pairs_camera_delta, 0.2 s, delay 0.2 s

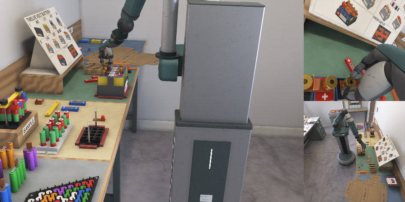R -224 -181 1707, -4 93 37, -78 -26 57, 13, tips 16 27 124, 15 66 125, 7 44 71. Base. Camera 1431, 4 -93 -37

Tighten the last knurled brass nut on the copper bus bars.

position x=+1 y=-21 z=+3 rotation rx=+0.0 ry=+1.0 rz=+0.3 grip=+4 thumb thumb_x=-1 thumb_y=-3 thumb_z=+0 index index_x=+0 index_y=+3 index_z=+0 middle middle_x=-1 middle_y=-1 middle_z=+3 | base forward=+0 left=+0 turn_left=+0.0
